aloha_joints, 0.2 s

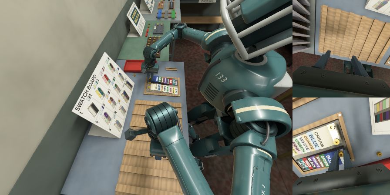R joints 76 55 -83 112 -100 89 152, 421 -235 852, 1 -1 -100, 99 -10 1, 14. L joints 95 72 -69 126 -73 110 57, 329 290 1031, -1 0 -100, -1 -100 0, 66. Torso joints 342. Base. Camera 331 442 1515, 12 -60 -79, -99 -12 -5
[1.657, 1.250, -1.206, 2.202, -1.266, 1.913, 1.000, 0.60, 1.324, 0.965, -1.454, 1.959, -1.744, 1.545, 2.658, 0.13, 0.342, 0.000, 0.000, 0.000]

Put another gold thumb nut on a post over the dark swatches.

[1.657, 1.251, -1.205, 2.203, -1.266, 1.913, 1.000, 0.60, 1.325, 0.965, -1.453, 1.959, -1.742, 1.547, 2.659, 0.27, 0.342, 0.000, 0.000, 0.000]
